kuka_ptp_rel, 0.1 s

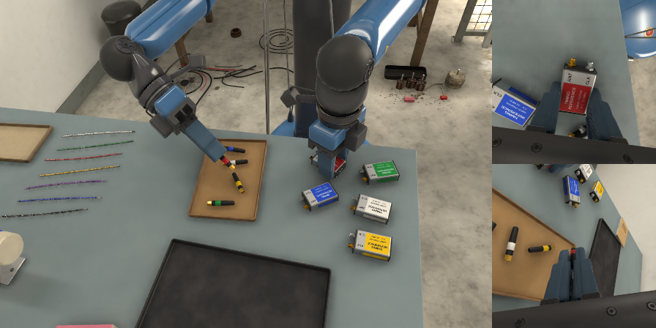R joints 19 -2 93 55 -82 22, 495 -169 93, 41 71 -57, 50 35 79, 7. L joints -26 9 83 0 -92 81, 448 33 14, 0 0 -100, -82 57 0, 34. Torso joints 751. Camera 875 -1 542, -61 -19 -77, -15 98 -12

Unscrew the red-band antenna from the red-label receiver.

R: PTP_REL {A1 0.41, A2 0.58, A3 -1.52, A4 0.47, A5 0.09, A6 10.88}
R: GRIP(0.3)
L: PTP_REL {A1 -0.06, A2 0.05, A3 -0.14, A4 0.00, A5 0.07, A6 0.06}
L: GRIP(49.8)
